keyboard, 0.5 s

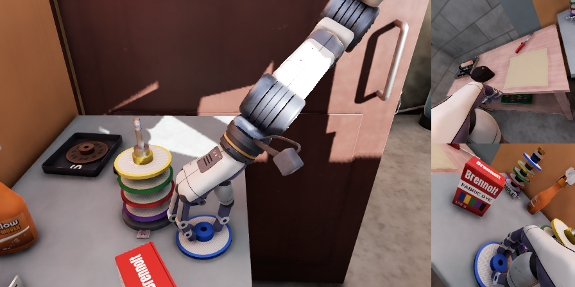R -24 387 376, -2 100 -1, -97 -2 -26, 29, tips 15 25 125, 23 69 125, 6 68 125, -10 40 66, -22 39 60. L 245 194 -19, 0 100 0, 85 0 53, 96, tips 15 12 123, 21 -106 124, 4 -106 125, -13 -107 122, -28 -104 102. Base. Camera 410, -1 52 85, 100 1 0

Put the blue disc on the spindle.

R> r3 x20 thumb 3 31 -13 index -2 -14 -5 middle -1 -13 -7 ring 0 0 -3 little 1 0 -3
